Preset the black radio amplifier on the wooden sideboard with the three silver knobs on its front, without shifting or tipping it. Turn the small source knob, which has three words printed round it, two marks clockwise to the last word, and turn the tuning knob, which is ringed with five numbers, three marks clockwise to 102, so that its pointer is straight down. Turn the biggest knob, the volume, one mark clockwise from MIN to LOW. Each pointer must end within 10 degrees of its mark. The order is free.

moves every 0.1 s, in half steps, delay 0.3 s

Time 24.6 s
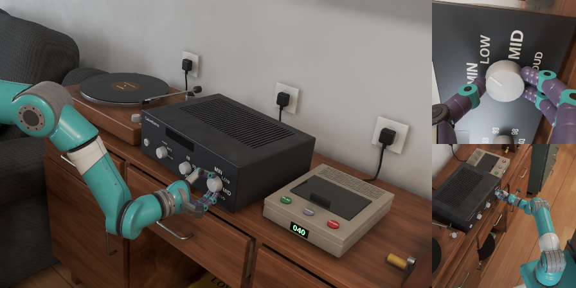C526 R510634474575500566506600494029t500478622i510522623m490522623e429581443

hold
Rt500511497i500493498m500492498
R499500499t500504499i500497499m500497499
R494500494t500499500i500501500m500501500
R487500490t500498500i500502500m500502500
R473498479t500497500i500503500m500503500
R461494466t500500499i500501500m500501500
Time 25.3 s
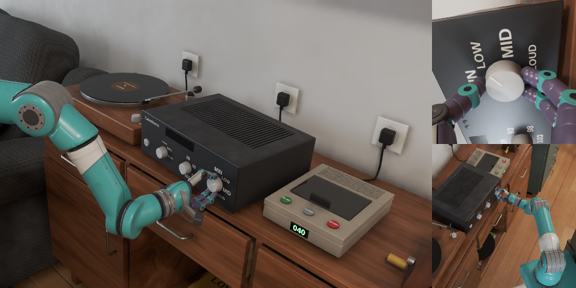C526 R510634474575500566494600506030t500478622i510522623m490522623e429581443

R442482453t500493500i500507500m500507500
R429470446t500496500i500504500m500504500
R424460446t500488500i500512500m500512500
R425456450t500482500i500517500m500518500
R441464463t500476500i500524500m500524500
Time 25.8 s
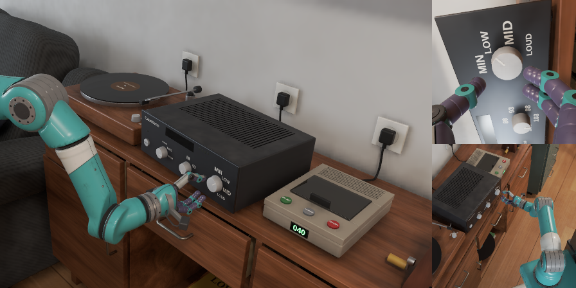C526 R501632467575501566494600506036t500475622i510525623m490525623e427575438

R460476474t500473500i500527500m500527500
R482488487t500482500i500517500
R494496494501498499500i500511499m500511499
Rt500496499
hold
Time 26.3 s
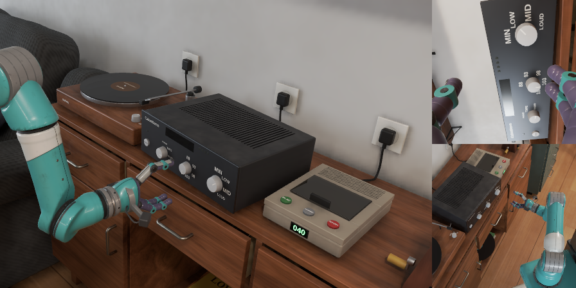C526 R484623455575501566494600506090t500448623i510552624m490552624e421561428

hold
hold
hold
hold
hold
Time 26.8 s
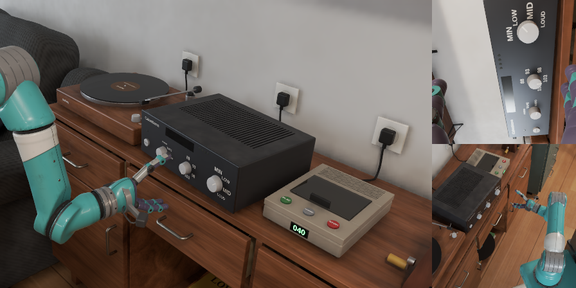C526 R484623455575500566494600507106t500437622i510563623m490562623e420561427

hold
hold
hold
hold
hold
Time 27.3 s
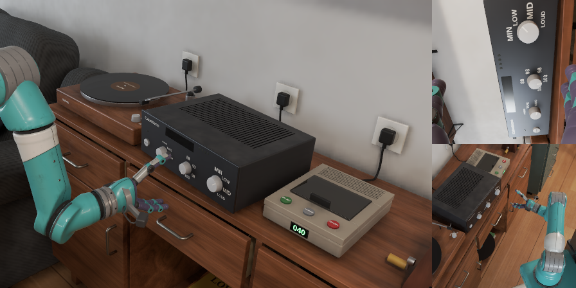C526 R484623455575500566494600507106t500437622i510563623m490562623e420561427

hold
hold
hold
hold
hold
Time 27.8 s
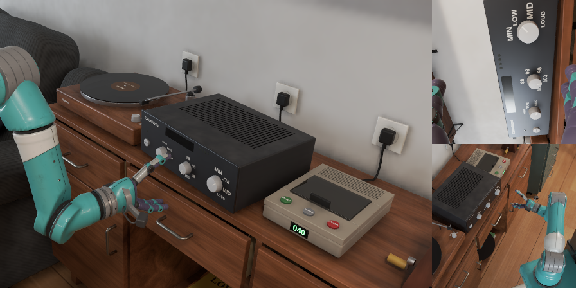C526 R484623455575500566494600507106t500437622i510563623m490562623e420561427

done
